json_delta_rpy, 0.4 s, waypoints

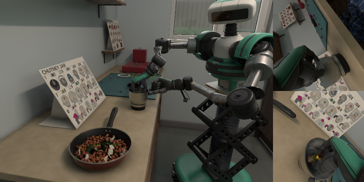R 551 -50 882, -1 -1 -100, 96 -28 -1, 15, tips 15 26 124, 15 68 125, 7 43 73, -10 41 65, -22 39 59. L 484 -51 893, 95 3 -31, -3 100 1, 12, tips 15 -28 124, 15 -65 125, 6 -45 62, -10 -43 56, -22 -42 51. Base. Camera 800 934 1244, -22 -92 -32, -97 22 3

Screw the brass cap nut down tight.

{"right": {"position": {"x": -0.4, "y": 0.3, "z": 0.7}, "rotation": {"roll": 0.9, "pitch": 0.1, "yaw": 47.1}, "thumb": {"thumb_x": -0.2, "thumb_y": -0.6, "thumb_z": 0.0}, "index": {"index_x": -0.2, "index_y": 0.0, "index_z": -0.2}, "middle": {"middle_x": 0.0, "middle_y": 0.1, "middle_z": 1.4}, "ring": {"ring_x": 0.0, "ring_y": -0.8, "ring_z": 1.6}, "little": {"little_x": 0.3, "little_y": 0.0, "little_z": -0.2}}, "left": {"position": {"x": 0.1, "y": 0.3, "z": -0.1}, "rotation": {"roll": 0.0, "pitch": 0.0, "yaw": 0.1}, "grip": 0.00, "thumb": {"thumb_x": 4.5, "thumb_y": -35.2, "thumb_z": -15.1}, "index": {"index_x": 6.6, "index_y": 35.3, "index_z": -16.8}, "middle": {"middle_x": 0.0, "middle_y": 0.5, "middle_z": 0.3}, "ring": {"ring_x": -0.3, "ring_y": 0.5, "ring_z": 0.1}, "little": {"little_x": 0.6, "little_y": 0.7, "little_z": 0.1}}, "base": {"forward": -0.1, "left": 0.0, "turn_left": 0.0}}
